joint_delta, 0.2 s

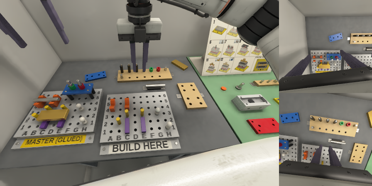R joints 103 22 -84 84 -78 102 -109, 483 -87 988, -1 0 -100, -14 -99 0, 28. L joints 125 21 -118 50 123 -101 24, 570 234 1087, 0 0 -100, 0 -100 0, 128. Torso joints 290. Base. Head -12 51. Camera 144 -16 1253, 61 -13 -78, -21 -98 0

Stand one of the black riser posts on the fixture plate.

R501428477343475488409500 L499500500499500500500500
